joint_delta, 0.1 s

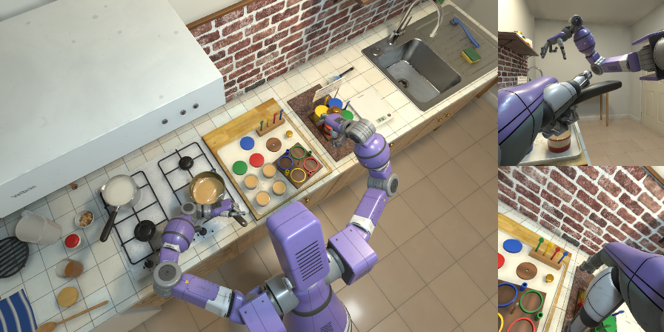R joints 101 68 -25 102 71 -105 24, 480 -398 328, 7 -1 -100, 99 -8 7, 96, tips 15 -12 123, 24 101 126, 6 107 125, -10 40 66. L joints 125 46 -123 93 6 67 101, 395 59 140, -59 -51 -62, -16 83 -54, 0, tips 66 -95 79, 22 -41 65, 5 -37 60, -12 -43 60. Torso joints 438. Base. Camera 114 193 1411, 34 -20 -92, -51 -86 1

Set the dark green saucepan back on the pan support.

R501501501500501499499500t500500500i500504499m500500500r500500499 L485508506463446539471500t498500501i500498496m501496494r500498496 B500500500
